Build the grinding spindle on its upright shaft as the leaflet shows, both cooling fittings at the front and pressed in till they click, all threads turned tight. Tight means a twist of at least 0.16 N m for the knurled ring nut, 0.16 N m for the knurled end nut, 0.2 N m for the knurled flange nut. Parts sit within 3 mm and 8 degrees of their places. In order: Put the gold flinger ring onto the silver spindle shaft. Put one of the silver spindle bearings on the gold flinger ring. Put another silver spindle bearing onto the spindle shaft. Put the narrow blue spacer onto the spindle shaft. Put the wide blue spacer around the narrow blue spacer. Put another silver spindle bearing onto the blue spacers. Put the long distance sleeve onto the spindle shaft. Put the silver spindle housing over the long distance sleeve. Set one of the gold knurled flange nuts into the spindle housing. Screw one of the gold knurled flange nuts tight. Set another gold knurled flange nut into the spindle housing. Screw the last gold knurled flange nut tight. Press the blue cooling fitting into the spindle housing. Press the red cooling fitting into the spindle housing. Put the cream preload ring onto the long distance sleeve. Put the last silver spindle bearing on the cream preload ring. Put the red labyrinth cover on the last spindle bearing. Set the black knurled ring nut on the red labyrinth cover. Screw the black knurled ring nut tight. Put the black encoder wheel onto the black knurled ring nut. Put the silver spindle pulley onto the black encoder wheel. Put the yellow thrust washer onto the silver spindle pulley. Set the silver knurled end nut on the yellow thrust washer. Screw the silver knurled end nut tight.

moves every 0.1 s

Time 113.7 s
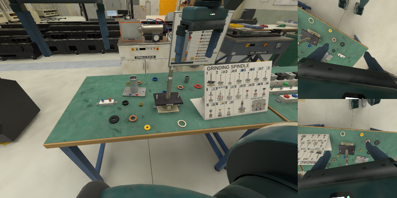C539 R538534342500600500408500461110e595486294 L462521319500600500408500460110e424479256 E477540

hold
B503499496
B511495486
B522489473
B532484460
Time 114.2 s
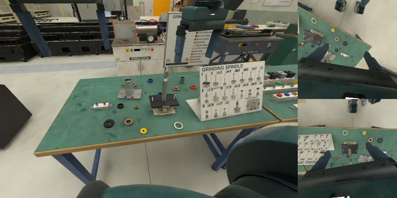C538 R538534343500600501408501461110e595486295 L462521319500600500408500460110e425479257 E477540

B541480448
B548476439
B553472432
B555471429
B556470428
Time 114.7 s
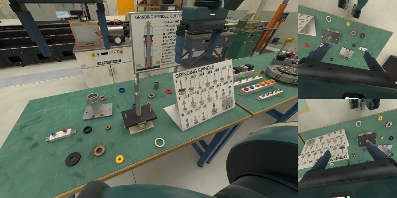C539 R538534342500600500408500461110e593486293 L462521319500600500408500460110e424479250 E477540

B555471429
B551473434
B546476441
B540480449
B531485460
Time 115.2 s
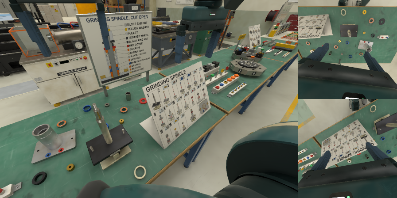C539 R538535342500600500408500461110e594486294 L462521319500600499408499460110e424479255 E477540

B521490473
B510495486
hold
hold
hold
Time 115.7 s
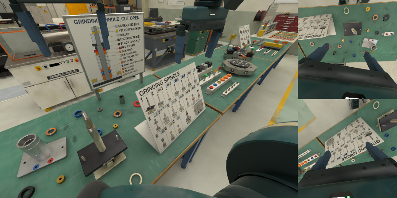C539 R538534342500600500408500461110e595486294 L462521319500600500408500460110e424479256 E477540

hold
hold
hold
hold
E503501
E521506
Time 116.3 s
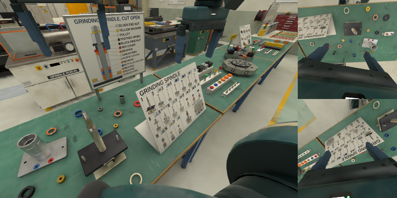C539 R539534342500600500407500462110e595486293 L463521320500600500408500461110e425479257 E478540

E551514
E584523
E607529
E612530
E598526
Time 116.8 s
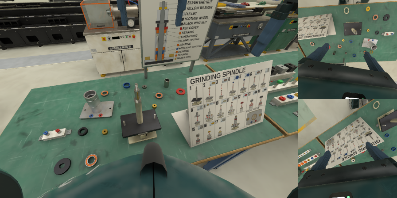C546 R587532314500600500400500510110e614483244 L509518329500600500400500508110e446477291 E505547

E567518
hold
hold
hold
hold
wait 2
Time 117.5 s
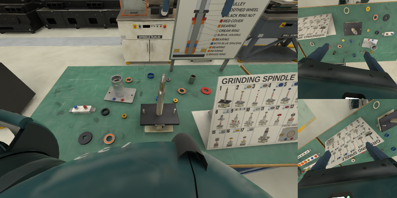C549 R600531298500600500404500527110e614483225 L526518327500600500403500526110e457476300 E515550

L482499495503494499460
L464499491506488499460
L453498488507485499460e451487480
L450498487507483499461e449493481
L449498487507482500500e448502486
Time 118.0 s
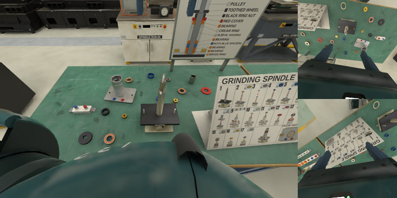C549 R600531298500600500404500527110e614483225 L507517322501599510400500504083e436472294 E515550

L449499489507483501500e452509492
L452502492506482501500e458511493
L454505497505481502500e463514497
L460510504503482502500
L466516511500481501500
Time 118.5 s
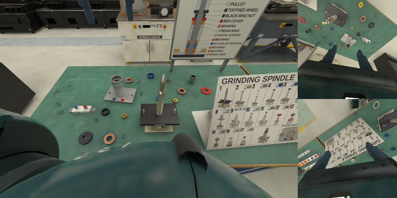C549 R600531298500600500404500527110e614483225 L481520319494598520405500470062e413478290 E515550

L472521517498481500500
L477525522497481499500e487518511
L483528527496482498500e491521518
L487530532495482497500e495519518
L492533536494483496500e499516517
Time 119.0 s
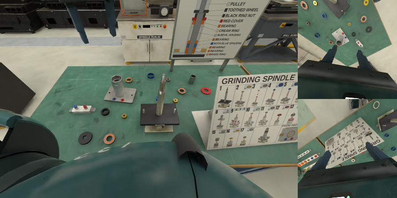C549 R600531298500600500404500527110e614483225 L470534332491599510421499439062e406488297 E515550

L495535538494483495500
L499535539494484493500
L501535540494485492500
L502536540495485492500
L502536540495485492500e507525522
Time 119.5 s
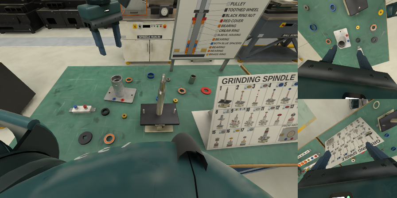C549 R600531298500600500404500527110e614483225 L469551351501600498441498419062e409498308 E515550

L502536540495485491500
L501536539496485490500
L500536538497486489500
L498536536497486488500
L496535534497485488500
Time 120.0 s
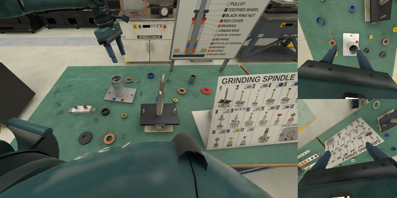C549 R600531298500600500404500527110e614483225 L468574374522597491469498405062e413513318 E515550

L495535532498486487500
L494533529498486486500
L490532526499487486500
L487531522500487485500
L485530518500488485500
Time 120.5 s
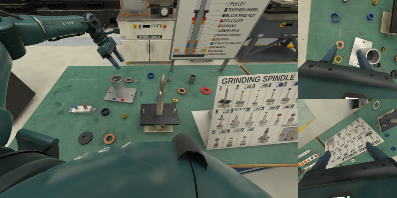C549 R600531298500600500404500527110e614483225 L463593389548588496494498400062e413529322 E515550

L483530514501489485500
L481531512501488484500
L479533511502488484500
L480534510502490486500
L486529507502493491500
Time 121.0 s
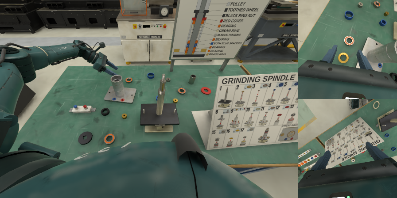C549 R600531298500600500404500527110e614483225 L453610396570571510515498401062e409547319 E515550

L494522504501496495500
L498512502501498497500
L499507501
hold
L500501500
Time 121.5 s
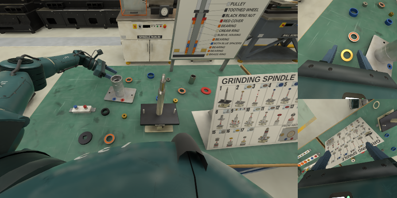C549 R600531298500600500404500527110e614483225 L451617397573567513519499402062e412553320 E515550

hold
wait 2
L500507498
L501514496500499501500
L501515497
L500512499500500500500
